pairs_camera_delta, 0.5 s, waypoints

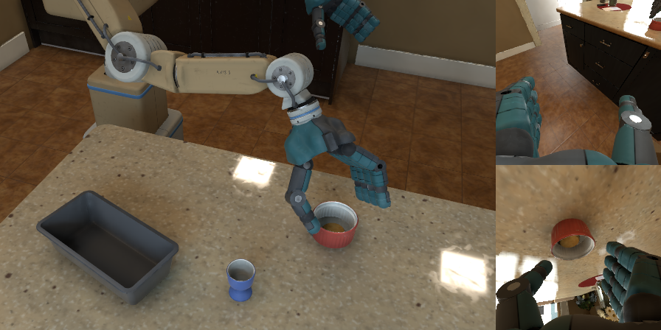R 177 78 930, 38 91 17, 90 -41 17, 103, tips 0 -66 181, 43 63 184, 14 63 184, -14 63 184, -43 63 184. L 296 -402 1514, 46 87 -17, -84 35 -42, 156, tips 0 97 180, 43 -93 183, 14 -93 183, -14 -93 183, -43 -93 183. Camera 741, 2 -76 -64

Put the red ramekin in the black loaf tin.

R: position x=-1 y=+22 z=+18 grip=+1 thumb thumb_x=+0 thumb_y=-1 thumb_z=+0 index index_x=+0 index_y=+0 index_z=+0 middle middle_x=+0 middle_y=+0 middle_z=+0 ring ring_x=+0 ring_y=+0 ring_z=+0 little little_x=+0 little_y=+0 little_z=+0 | L: position x=+0 y=+0 z=+0 rotation rx=+0.0 ry=+0.0 rz=-0.1
